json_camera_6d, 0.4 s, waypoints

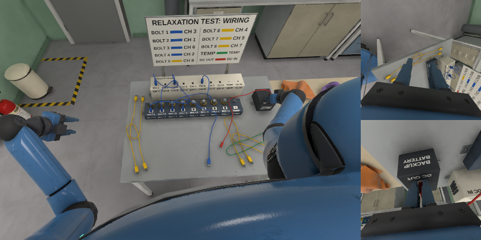R 507 -121 1002, -4 -10 99, -100 5 -3, 12. L -435 22 705, 15 0 99, 27 -96 -4, 40. Base. Head -21 60. Camera 1747, 0 -50 -87
{"right": {"position": [0.507, -0.121, 1.002], "rotation": [0.047, 0.994, 0.097, -0.998, 0.050, -0.034], "gripper": 0.012}, "left": {"position": [-0.435, 0.022, 0.705], "rotation": [-0.952, -0.269, 0.149, 0.267, -0.963, -0.037], "gripper": 0.040}, "base": [0.000, 0.000, 0.000], "head": [-0.365, 1.052]}

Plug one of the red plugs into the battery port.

{"right": {"position": [0.507, -0.117, 1.009], "rotation": [0.045, 0.996, 0.077, -0.998, 0.048, -0.036], "gripper": 0.000}, "left": {"position": [-0.434, 0.020, 0.706], "rotation": [-0.952, -0.270, 0.148, 0.268, -0.963, -0.035], "gripper": 0.040}, "base": [0.000, 0.000, -0.001], "head": [-0.348, 1.049]}
